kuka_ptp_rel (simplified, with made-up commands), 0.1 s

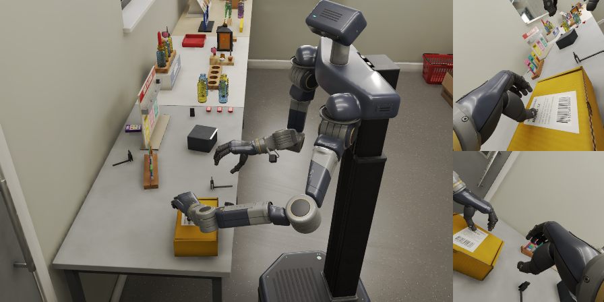R joints -20 7 -44 113 -60 -83 58, 421 18 204, 57 -5 -82, 82 -7 57, 56, tips 15 11 125, 21 82 125, 4 82 125, -13 83 121, -27 84 109. L joints 51 61 -94 62 -41 48 87, 571 141 104, 20 -46 -87, -34 80 -50, 37, tips 10 -18 125, 21 -71 126, 4 -71 125, -13 -70 122, -27 -73 109. Torso joints 632. Base. Camera 545 1392 1172, -8 -83 -55, -100 10 -1

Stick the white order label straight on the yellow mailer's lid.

L: PTP_REL {A1 0.42, A2 0.09, A3 -0.19, A4 0.53, A5 -0.08, A6 -0.08, A7 0.18}
L: GRIP(31.9)
L: SET_thumb({thumb_x 1.4, thumb_y -1.2, thumb_z -0.2})
